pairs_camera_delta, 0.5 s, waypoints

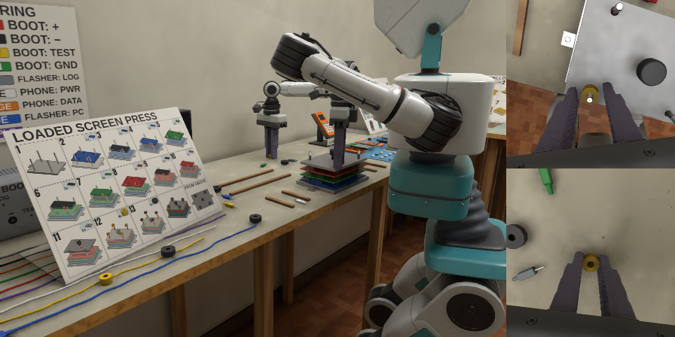R 73 -53 1498, 1 96 28, -63 -21 75, 20. L 254 -19 1120, 1 96 28, 35 -27 90, 34. Base. Camera 390, -1 -96 -28

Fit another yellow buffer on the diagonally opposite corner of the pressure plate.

R: position x=+36 y=-44 z=-55 rotation rx=-0.1 ry=-0.6 rz=+0.0 grip=-4 | L: position x=-39 y=-34 z=-49 rotation rx=+0.2 ry=+0.5 rz=+0.2 grip=+6 | base forward=+0 left=+0 turn_left=+0.0
